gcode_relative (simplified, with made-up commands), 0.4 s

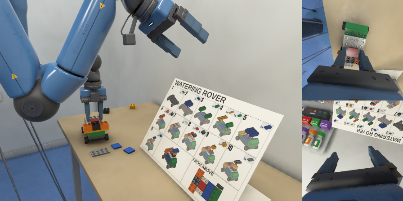R 551 -249 410, 81 -6 -58, -25 86 -44, 94. L 327 87 96, 0 0 -100, 99 11 0, 39. Base. Camera 293 -762 449, 29 90 -32, 95 -30 3

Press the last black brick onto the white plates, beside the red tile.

T2 G91 G1 X13.0 Y46.2 Z13.1 A-0.1 B0.0 C12.2 S47.1
